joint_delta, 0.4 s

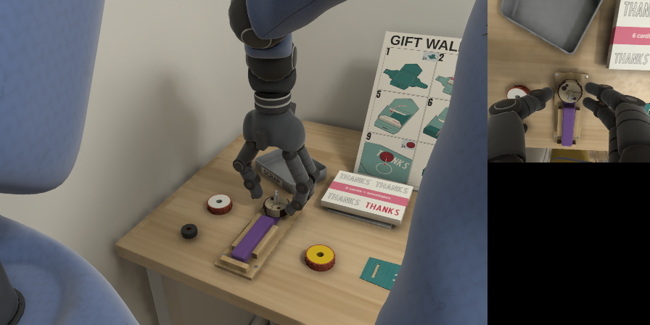R joints 138 -3 -119 111 -44 35 -75, 563 203 49, 0 0 -100, 20 -98 0, 55, tips 0 -39 176, 15 38 178, -15 38 178. Torso joints 457. Camera 33 -228 553, 61 58 -53, 66 -75 -6

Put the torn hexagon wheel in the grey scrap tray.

R493499497504502487502501t500501500i500499500m500500500
